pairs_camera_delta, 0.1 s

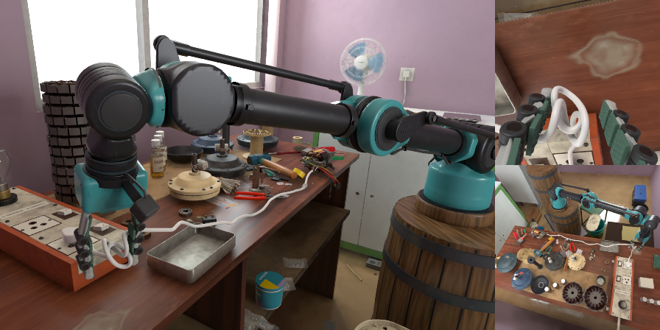R -209 143 535, -19 87 46, -80 14 -58, 53. Camera 1152, 4 -95 -30

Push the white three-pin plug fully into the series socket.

position x=+10 y=+1 z=-8 rotation rx=-1.3 ry=-0.8 rz=+2.5 grip=+4
